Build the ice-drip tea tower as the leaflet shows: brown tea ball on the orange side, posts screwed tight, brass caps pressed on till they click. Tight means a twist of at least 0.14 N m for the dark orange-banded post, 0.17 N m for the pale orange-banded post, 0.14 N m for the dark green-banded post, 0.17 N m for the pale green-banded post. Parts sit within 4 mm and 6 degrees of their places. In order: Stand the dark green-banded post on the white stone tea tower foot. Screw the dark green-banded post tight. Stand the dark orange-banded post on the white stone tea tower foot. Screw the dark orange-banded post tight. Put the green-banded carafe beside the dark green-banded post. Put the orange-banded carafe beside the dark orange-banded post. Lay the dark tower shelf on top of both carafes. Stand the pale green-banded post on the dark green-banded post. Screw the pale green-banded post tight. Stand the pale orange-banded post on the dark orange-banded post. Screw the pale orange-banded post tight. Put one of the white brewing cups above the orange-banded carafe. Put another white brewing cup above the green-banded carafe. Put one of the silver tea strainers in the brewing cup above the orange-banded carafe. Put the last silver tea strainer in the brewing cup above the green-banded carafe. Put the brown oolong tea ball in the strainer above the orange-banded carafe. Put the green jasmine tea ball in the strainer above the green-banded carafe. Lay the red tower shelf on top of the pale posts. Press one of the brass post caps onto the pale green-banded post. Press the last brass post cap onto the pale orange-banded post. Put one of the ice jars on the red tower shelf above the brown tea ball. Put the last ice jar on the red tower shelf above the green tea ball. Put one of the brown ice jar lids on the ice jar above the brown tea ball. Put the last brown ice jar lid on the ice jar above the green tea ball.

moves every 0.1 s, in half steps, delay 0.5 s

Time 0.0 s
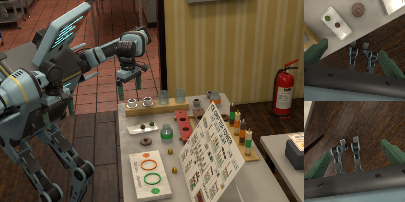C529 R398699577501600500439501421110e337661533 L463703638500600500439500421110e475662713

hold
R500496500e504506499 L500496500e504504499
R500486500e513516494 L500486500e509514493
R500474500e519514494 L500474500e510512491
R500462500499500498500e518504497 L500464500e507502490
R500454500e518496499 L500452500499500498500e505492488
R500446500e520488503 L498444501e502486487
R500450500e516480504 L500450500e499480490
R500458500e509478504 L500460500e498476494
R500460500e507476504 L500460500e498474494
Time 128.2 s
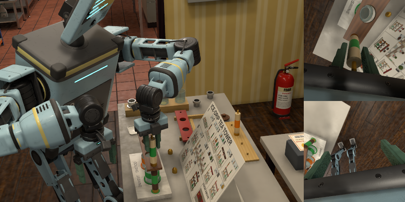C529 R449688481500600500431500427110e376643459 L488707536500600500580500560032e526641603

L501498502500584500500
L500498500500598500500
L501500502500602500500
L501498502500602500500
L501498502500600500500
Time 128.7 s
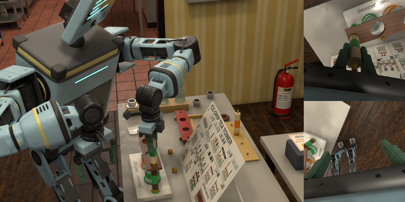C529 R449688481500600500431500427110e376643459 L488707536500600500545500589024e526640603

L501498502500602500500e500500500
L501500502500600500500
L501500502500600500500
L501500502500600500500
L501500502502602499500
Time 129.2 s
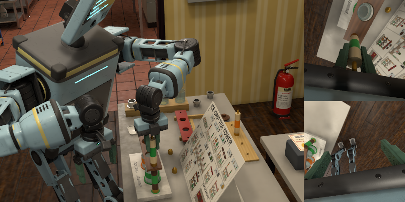C529 R449688481500600500431500427110e376643459 L488707536500600500599500516024e527643603

L501500502502602499500
L501500502500602500500e501498502
L501500502500602500500
L501500502502602499500
L501500502500600500500
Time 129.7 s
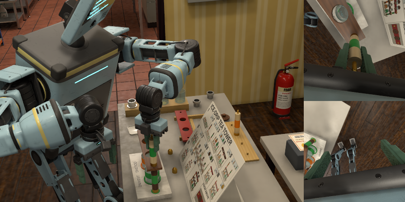C529 R449688481500600500431500427110e376644459 L488707536500600500570500428024e527644603

L501500502500602500500
L501500502502602499500
L501500502500602500500
L501500502500600500500
L501500502502600499500e500496500
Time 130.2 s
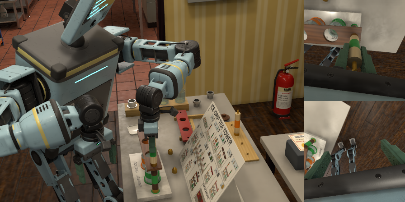C529 R449688481500600500431500427110e376643459 L488707536500600500480500402024e527645604

L501500502502596499500
L501500502502560499500
hold
hold
hold
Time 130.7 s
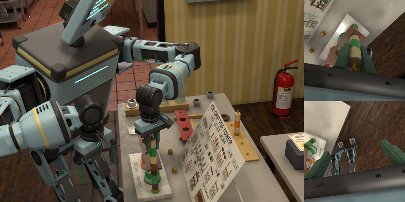C529 R449688481500600500431500427110e376643459 L488707536500600500408500461024e527646604

L501500502502496499510
L501500502502484499508
L501500502500450500500
L500498500500416500500
L499500498500402500500
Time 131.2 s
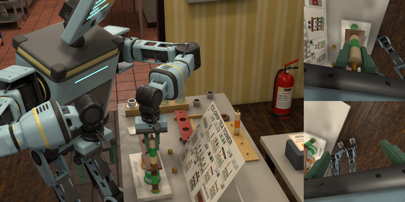C529 R449688481500600500431500427110e376643459 L488707536500600500400500496024e527646604

L498500499500400500500e498492499
L498500501500398500500
L500498500500398500500
L500502500500398500500
L500500500500398500500
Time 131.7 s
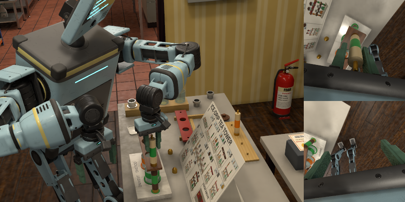C529 R449688481500600500431500427110e376643459 L488707536500600500417500444032e527646604

L500500500500400500500e500492500
L500500500500398500500
L500498500500398500500
L500500500500400500500
L502500499500398500500e500492500
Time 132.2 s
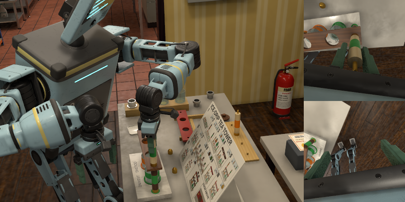C529 R449688481500600500431500427110e376643459 L488707536500600500499500400032e527645603

L500500500500400500500
L500500500500400500500
L500500500500400500500
L500500500500400500500
L500500500500400500500e498490499
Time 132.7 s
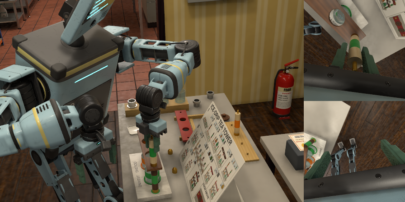C529 R449688481500600500431500427110e376643459 L488707536500600500582500443032e527643603

L500500500500398500500
L500500500502398499500
L500500500502400499500
L500498500499406498484
L500500500500446500500
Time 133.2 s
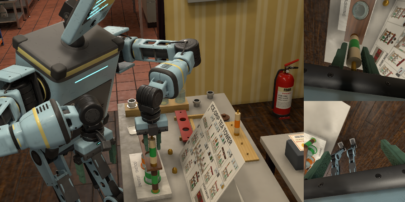C529 R449688481500600500431500427110e376643459 L488707537500600500594500534032e527642604

L500500500500496500500
L501500502500546500500
L502500501500584500500e500500500
L500500500500598500500
L500500500500602500500
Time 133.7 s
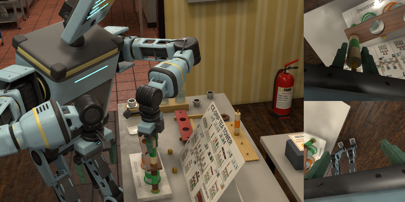C529 R449688481500600500431500427110e376643459 L488707536500600500540500592025e526641603

L500500500500602500500
L500500500500602500500
L500500500500600500500
L500500500500602500500
L500500500500600500500e500500500
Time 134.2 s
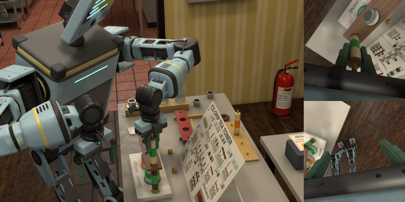C529 R449688481500600500431500427110e376643459 L488707536500600500590500544024e526642603

L500500500501600502500
L500500500501602502500
L500500500500602500500
L498500501500602500500
L498500501501600502500
